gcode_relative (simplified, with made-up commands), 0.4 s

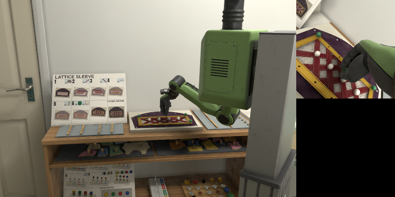R 507 -315 69, 3 -3 -100, 85 -53 4, 9, tips 15 33 124, 24 56 126, 7 59 125, -10 42 60. Base. Camera -263 852 548, 58 -77 -27, -80 -61 0

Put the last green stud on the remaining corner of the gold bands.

G91 G1 X0.0 Y0.0 Z0.0 A0.0 B0.0 C0.0 S0.0
M100 (base) 0.0 0.0 10.6
